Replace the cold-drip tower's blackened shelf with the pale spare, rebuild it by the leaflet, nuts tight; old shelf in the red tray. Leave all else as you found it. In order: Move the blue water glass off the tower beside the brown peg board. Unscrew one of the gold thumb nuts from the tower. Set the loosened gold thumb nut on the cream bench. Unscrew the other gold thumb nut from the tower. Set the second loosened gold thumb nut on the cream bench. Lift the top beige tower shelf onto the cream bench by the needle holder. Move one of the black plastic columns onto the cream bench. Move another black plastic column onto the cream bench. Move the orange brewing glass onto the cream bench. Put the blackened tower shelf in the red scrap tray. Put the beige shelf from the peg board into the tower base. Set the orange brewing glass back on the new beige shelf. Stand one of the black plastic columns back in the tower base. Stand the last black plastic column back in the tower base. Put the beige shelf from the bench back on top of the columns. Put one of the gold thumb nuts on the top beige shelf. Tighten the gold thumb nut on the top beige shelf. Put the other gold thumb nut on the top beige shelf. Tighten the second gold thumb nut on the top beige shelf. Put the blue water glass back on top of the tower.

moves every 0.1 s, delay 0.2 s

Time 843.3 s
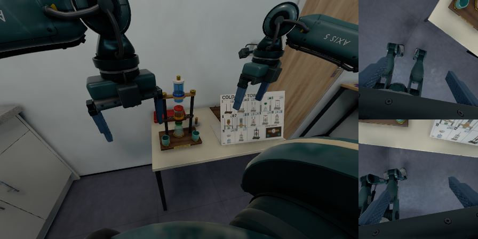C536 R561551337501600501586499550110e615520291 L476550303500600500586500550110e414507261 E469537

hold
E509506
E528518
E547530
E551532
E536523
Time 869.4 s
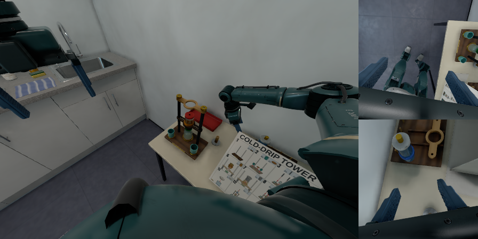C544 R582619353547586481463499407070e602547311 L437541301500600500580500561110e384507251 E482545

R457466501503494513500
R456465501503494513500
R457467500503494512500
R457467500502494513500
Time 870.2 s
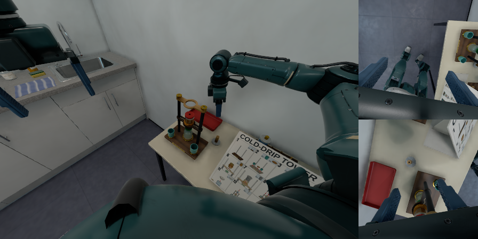C544 R544588354513599497481499402070e598537314 L437541301500600500580500561110e385506251 E482545

R471477500501496509500
R484488500501498505500
hold
hold
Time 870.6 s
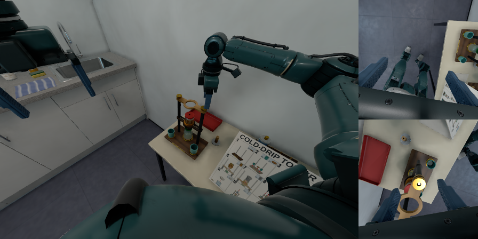C544 R531579354500600500487500401070e594534316 L437541301500600500580500561110e384507251 E482545

hold
hold
R500516500500500500495
R500531500
R501530500499500500495
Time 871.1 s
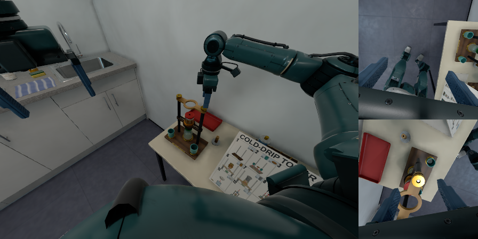C544 R531581355500600500487500401067e594535316 L437541301500600500580500561110e384507251 E482545

R501517500
R500507500500500500495
hold
R500501500500500500495
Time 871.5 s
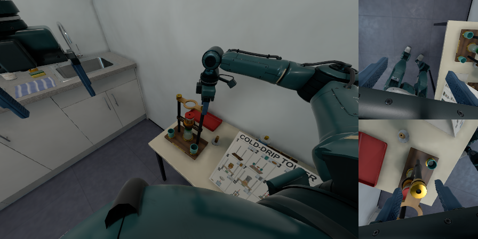C544 R531590355500600499487499401057e594539316 L437541301500600500580500561110e384507251 E482545

hold
R500500500500500500495
hold
R500499500500500500460
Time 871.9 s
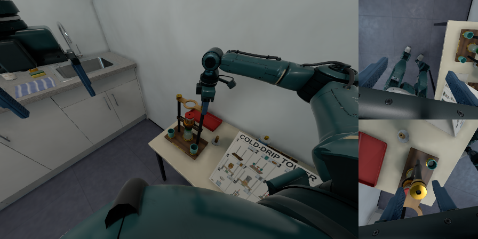C544 R531590355500600499487499401047e594539316 L437541301500600500580500561110e384507251 E482545

R500500500500500500460
R500500500500500500462
hold
hold
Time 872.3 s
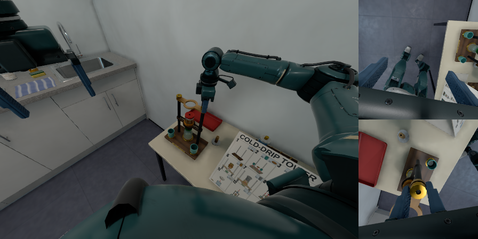C544 R531590354500600499487499401029e594539316 L437541301500600500580500561110e384507251 E482545

hold
R500500500500496500500
R500500500500489500500
R500500500500473501500
R500500500500457501500e501499500
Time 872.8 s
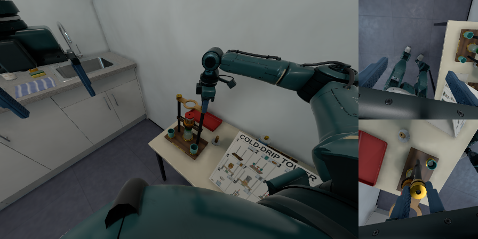C544 R531590354500600499494499400028e594539316 L437541301500600500580500561110e384507251 E482545

R500500500500450500500
R500500500500448500500
R500500500500448500500
R500500500500448500500e501498500
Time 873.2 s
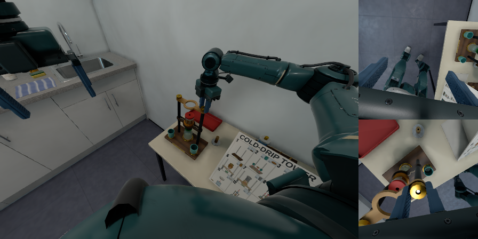C544 R531591355500600500559499419028e594540316 L437542301500600500580500561110e384507251 E482545

R500500500500449500500
R500500500500448500500
R500500500500449501500
R500500500500449501500
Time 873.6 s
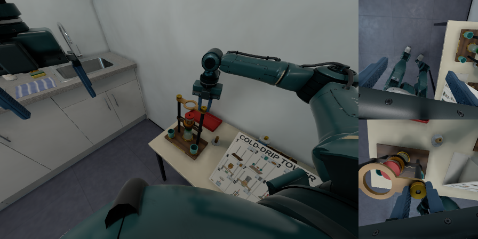C544 R531591355501600500599499483028e594540316 L437542301500600500580500561110e384507251 E482545

R500500500500449500500e501498500
R500500500500447500500
R500500500500448500500
R500500500500449500500
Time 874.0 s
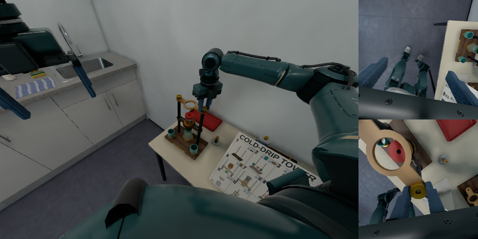C544 R531591355500600500583500556028e594540316 L437542301500600500580500561110e384507251 E482545

R500500500500449500500e500499501
R500500500500448500500
R500500500500449500500
R500500500500448500500
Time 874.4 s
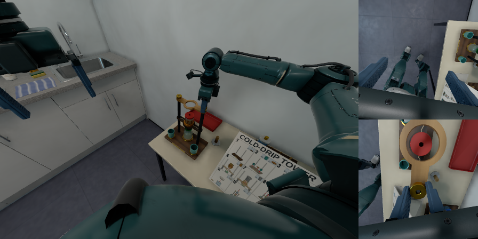C544 R531590355500600500511500599028e595539316 L437541301500600500580500561110e384507251 E482545

R500500500500448500500e500498501
R500500500500447500500
R500500500500448500500
R500500500500448500500
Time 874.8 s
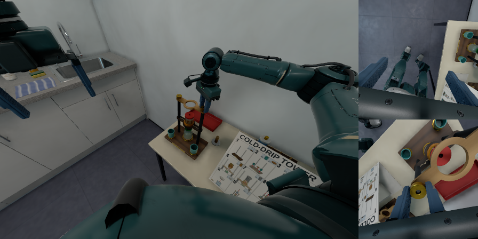C544 R531590355500600500447500585028e595539316 L437541301500600500580500561110e384507251 E482545

R500500500500449500500e500499501
R500500500500452500500
R500500500500469500500
R500500500500489500500
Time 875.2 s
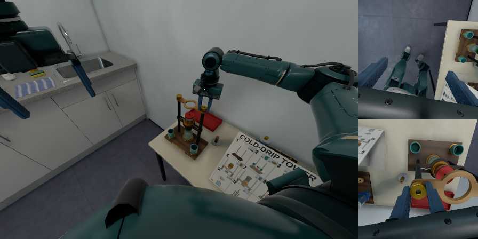C544 R531590354500600500403500526028e595539316 L437541301500600500580500561110e384507251 E482545

hold
hold
R500500500500504500510
R500500500500511500508
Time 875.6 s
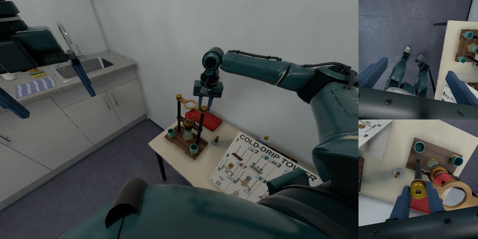C544 R531590354500600500401500516028e595540316 L437541301500600500580500561110e384507251 E482545

R500500500500527500500
R500500500500543500500e500498501
R500500500500550500500
R500500500500551500500
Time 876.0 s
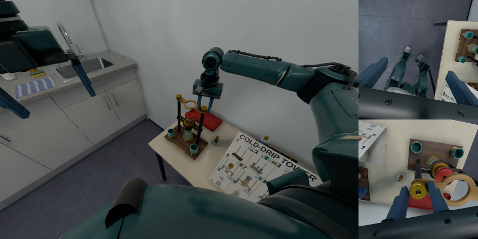C544 R531590354500600500414500552036e595539316 L437541301500600500580500561110e384507251 E482545

R501500500500552500500
R500500500500552500500e500498501
R500500500500552500500
R500500500500551500500
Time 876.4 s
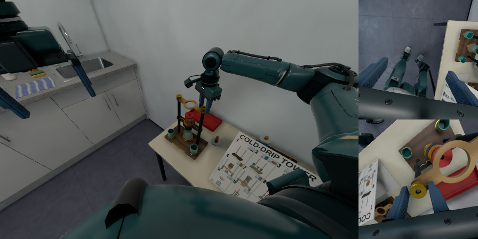C544 R531590354500600500475500597036e595540316 L437542301500600500580500561110e384507251 E482545

R500500500499552500500
R500500500499552500500e500498501
R500500500500552500500
R500500500500552500500
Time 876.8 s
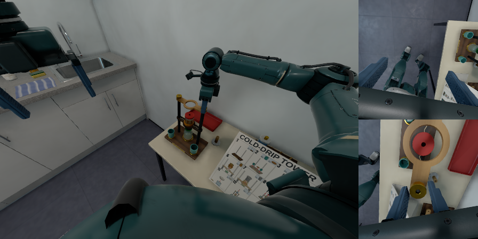C544 R531590354500600500549500587036e594540316 L437542301500600500580500561110e384507251 E482545

R500500500500552500500
R500500500500552500500e500498501
R500500500500552500500
R500500500500552500500
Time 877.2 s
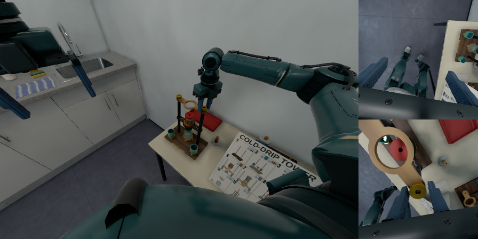C544 R531590354500600500596500528036e595540316 L437542301500600500580500561110e384507251 E482545

R500500500500552500500
R500500500500552500500e500498501
R500500500500552500500
R500500500500552500500
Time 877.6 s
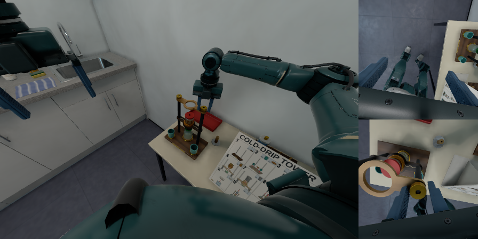C544 R531590354500600500588500453036e595540316 L437542301500600500580500561110e384507251 E482545

R500500500500552500500
R500500500500549500500e500498501
R500500500500531500500
R500500500500511500500
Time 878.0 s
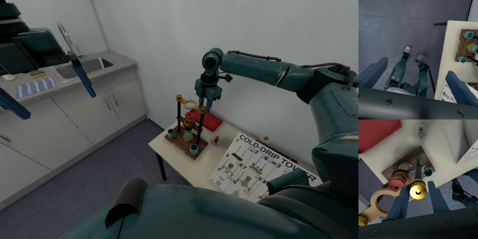C544 R531591354500600500532500405036e595540316 L437542301500600500580500561110e384507251 E482545

hold
hold
R500500500500496500464
R500500500500489500500
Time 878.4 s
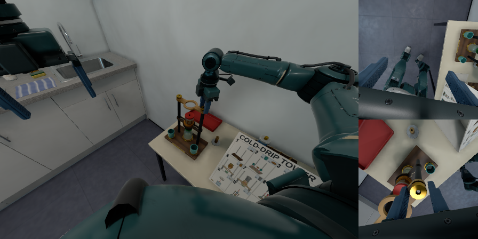C544 R531591355500600500523500403036e595539316 L437542301500600500580500561110e384507251 E482545

R500500500500473500500
R500500500500457500500
R500500500500449500500
R500500500500448500500e500498501
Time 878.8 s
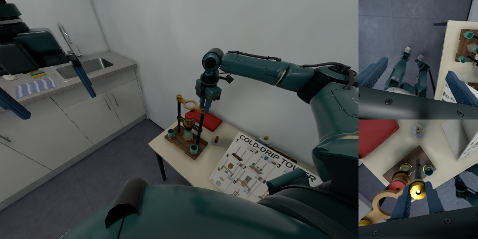C544 R531591355500600500557500418027e595540316 L437542301500600500580500561110e384507251 E482545

R500500500500449500500
R500500500500447500500
R500500500500447500500
R500500500500448500500
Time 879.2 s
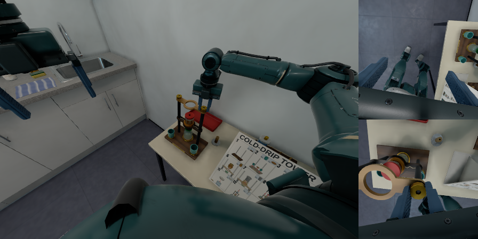C544 R531591355500600500598500481027e594540316 L437542301500600500580500561110e384507251 E482545

R500500500500449500500e501498500
R501500500500448500500
R501500500500447500500
R501500500500448500500
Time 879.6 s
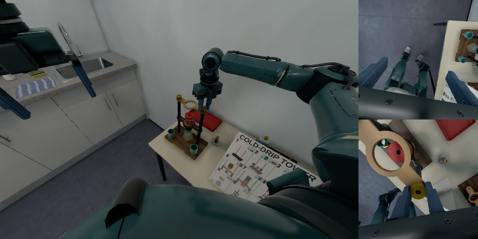C544 R531590355500600500584500555027e594540316 L437542301500600500580500561110e384507251 E482545

R501500500500449500500e500499501
R501500500500448500500
R501500500500448500500
R501500500500448500500
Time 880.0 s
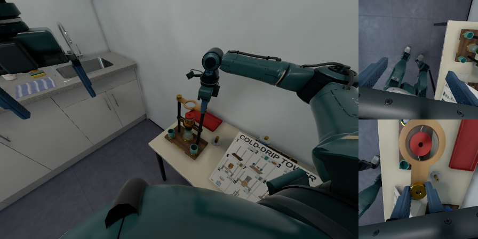C544 R531590355500600500521500598027e595539316 L437542301500600500580500561110e384507251 E482545

R501500500500447500500e500498501
R501500500500448500500
R501500500500448500500
R501500500500447500500
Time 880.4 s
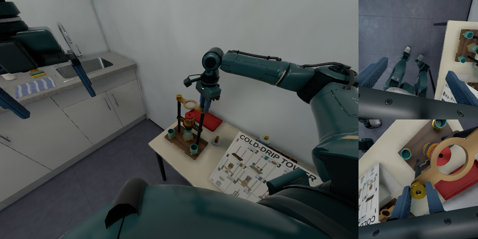C544 R531590354500600500448500585027e595539316 L437542301500600500580500561110e384507251 E482545

R501500500500447500500e500499501
R501500501500452500500
R501500501500470500500
hold
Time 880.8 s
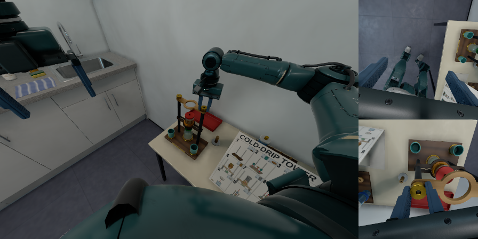C544 R531590354500600500403500526027e595539316 L437542301500600500580500561110e384507251 E482545

R501500501500498500500
hold
hold
R500500501500505500510
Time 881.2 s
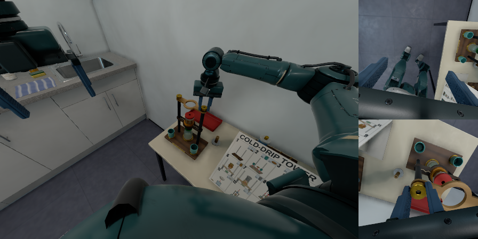C544 R531590354500600500401500515027e595540316 L437541301500600500580500561110e384507251 E482545

R500500501500512500509
R500500500500529500500
R500500500500546500500e501499500
R500500500500555500500
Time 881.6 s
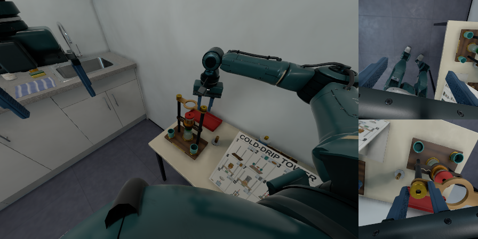C544 R531590355500600500407500536036e595540316 L437541301500600500580500561110e384507251 E482545

R500500500500556500500
R500500500500557500500e500498501
R499500500500557500500
R500499500500556500500
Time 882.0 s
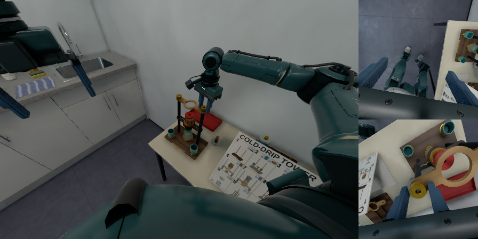C544 R532590355500600500463500593036e595540316 L437541301500600500580500561110e384507251 E482545

R500500499499556500500
R500500500500557500500e500498501
R500500500500556500500
R500500500500556500500
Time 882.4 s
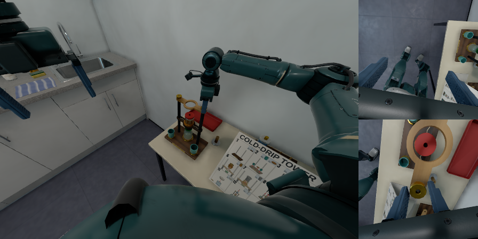C544 R531590355500600500545500589036e594540316 L437542301500600500580500561110e384507251 E482545

R500501500500556500500
R500500500500556500500e500498501
R500500500500556500500
R500499500500556500500
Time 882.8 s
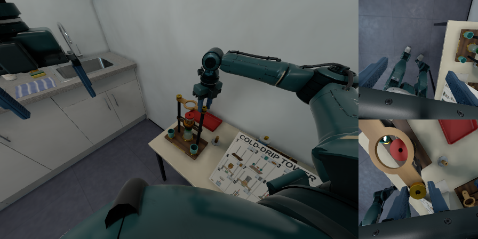C544 R531590355500600500596500527036e594540316 L437542301500600500580500561110e384507251 E482545

R500500500500556500500e500499501
R500500500500557500500
R500500500500556500500
R500500500500556500500
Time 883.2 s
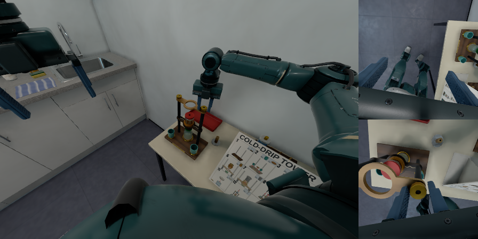C544 R531590355500600500584500446036e594539316 L437542301500600500580500561110e384507251 E482545

R500500500500556500500e501498500
R500500500500557500500
R500500500500552500500
R500500500500533500500
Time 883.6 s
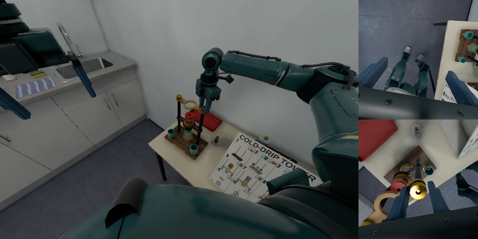C544 R531590355500600500517500401036e594540316 L437542301500600500580500561110e384507251 E482545

R500500500500513500500
hold
hold
R500500500500496500464
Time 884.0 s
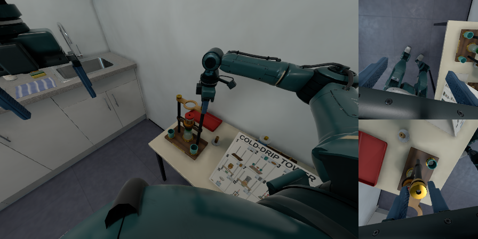C544 R531591355500600500487500401036e594540316 L437542301500600500580500561110e384507251 E482545

R500500500500489500500
R500500500500471500500e501498500
R500500500500453500500
R500500500500445500500
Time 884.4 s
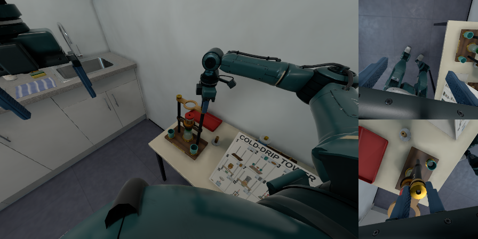C544 R531590355500600500508500400027e594540316 L437542301500600500580500561110e384507251 E482545

R500500500500444500500
R500500500500443500500e501498500
R500500500500443500500
R500500500500443500500
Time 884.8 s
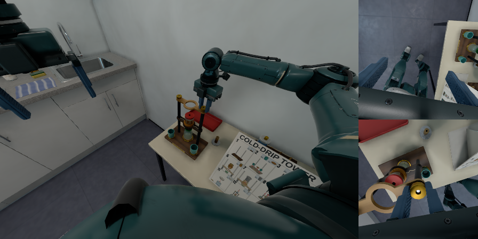C544 R531590355500600500578500438027e594540316 L437542301500600500580500561110e384507251 E482545

R500500500500444500500
R500500500500443500500e501499500
R500500500499443500500
R501500500499443500500
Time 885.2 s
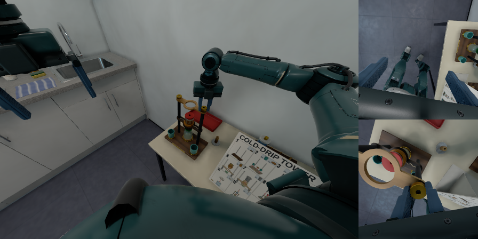C544 R531590355500600500599500516027e594540316 L437542301500600500580500561110e384507251 E482545

R501500500500443500500
R501500500500443500500e501499500
R501500500499444500500
R501500500499444500500
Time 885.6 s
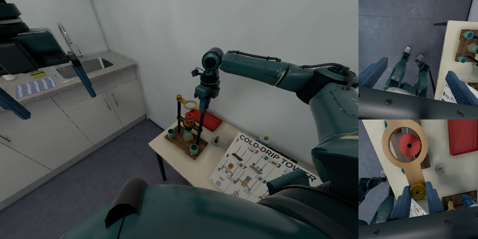C544 R531590355500600500553500585027e595540316 L437542301500600500580500561110e384507251 E482545

R501500500499443500500e501499500
R501500500499443500500
R501500500499444500500
R501500500499443500500
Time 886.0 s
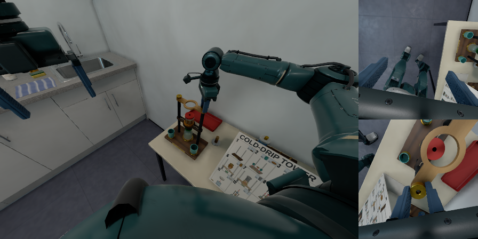C544 R531590355500600500473500596027e595540316 L437542301500600500580500561110e384507251 E482545

R501500500499443500500e501499500
R501500500500444500500
R501500500500447500500
R501500500500466500500
